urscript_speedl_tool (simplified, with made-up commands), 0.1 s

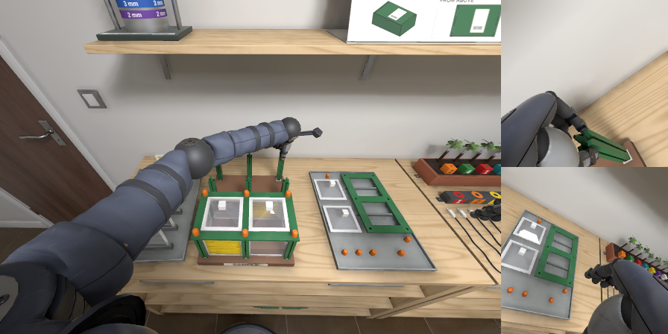R 467 344 155, 0 100 0, 31 0 95, 96, tips 15 -12 123, 21 106 124, 4 106 125, -13 107 122, -28 104 102. L 135 513 604, 0 100 0, 1 0 -100, 7, tips 16 -30 124, 16 -60 125, 6 -45 63, -11 -43 56, -22 -42 51. Base. Head 18 44. Camera 693, 0 70 72, 100 0 0

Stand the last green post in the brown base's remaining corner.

right: speedl(in_tool([0.000, 0.000, 0.000, 0.00, 0.00, 0.00]), a=5)
right: rq_move(0)
right: set_thumb([0.000, 0.000, 0.000])
right: set_index([0.000, 0.000, 0.000])
right: set_middle([0.000, 0.000, 0.000])
right: set_ring([0.000, 0.000, 0.000])
right: set_little([0.000, 0.000, 0.000])
left: speedl(in_tool([0.001, -0.001, 0.042, 0.00, 0.00, 0.00]), a=5)
left: rq_move(255)
left: set_thumb([0.000, 0.000, 0.000])
left: set_index([0.000, 0.000, 0.000])
left: set_middle([0.000, 0.000, 0.000])
left: set_ring([0.000, 0.000, 0.000])
left: set_little([0.000, 0.000, 0.000])
set_base([0.000, 0.000, 0.00])
set_head([0.00, 0.00])
